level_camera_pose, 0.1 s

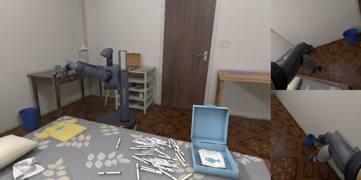R -861 424 2106, -24 97 -1, -97 -25 -6, 51, tips 15 14 124, 21 80 125, 4 80 125, -12 81 122, -27 83 109. L -844 384 1787, -31 95 -2, 95 31 4, 52, tips 15 -13 124, 21 -80 126, 4 -80 125, -13 -81 122, -28 -83 110. Base. Camera 791, 0 28 96, 100 0 0
R285606777476597499403475494051t500500500i500500500m500500500r500500500l500500500 L289596697469595498595531504052t500500500i500500500m500500500r500500500l500500500 B500500500

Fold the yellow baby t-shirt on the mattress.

R285606776475597499403475494051r500501500l500501500 Lt500499500 B515501569
